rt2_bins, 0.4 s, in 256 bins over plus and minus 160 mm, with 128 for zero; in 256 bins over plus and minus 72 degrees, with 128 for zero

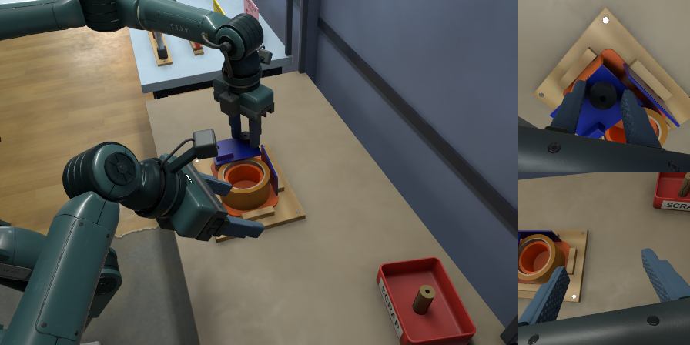R 475 -218 169, 71 16 -69, 22 -98 0, 80. L 559 26 88, -1 1 -100, 49 -87 -1, 39. Base. Camera 391 -605 617, 21 69 -69, 95 -32 -3

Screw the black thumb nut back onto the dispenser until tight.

0 128 128 128 128 128 128 69 128 128 128 128 128 197 164 128 128 128
